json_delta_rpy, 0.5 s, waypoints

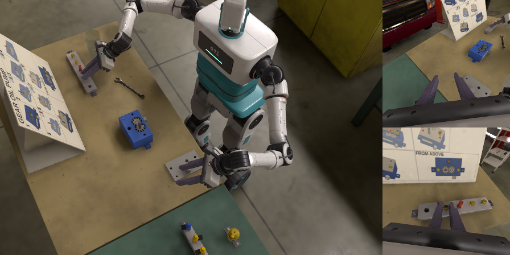R 547 -398 1007, 64 -32 -69, -45 -89 0, 18. L 581 309 1154, 45 -54 -71, -77 -64 0, 50. Base. Camera 1066 788 2564, -39 -37 -85, -75 65 6

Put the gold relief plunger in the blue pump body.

{"right": {"position": {"x": 0.0, "y": 0.5, "z": 9.6}, "grip": 0.00}, "left": {"position": {"x": 0.0, "y": -0.1, "z": 0.0}}}
